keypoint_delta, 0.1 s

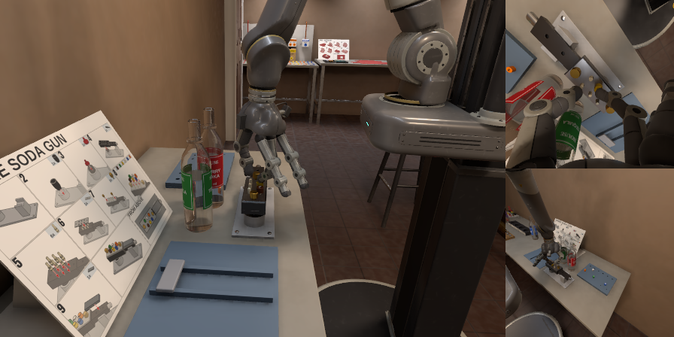R 14 324 756, -5 100 5, 67 7 -74, 22, tips 0 -25 176, 30 124 157, 0 20 176, -30 125 157. Base. Camera 451, 1 39 92, 100 -2 0

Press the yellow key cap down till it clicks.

R500498501489499511509501489t500496500i500500500m500512504r500500500 B500500500
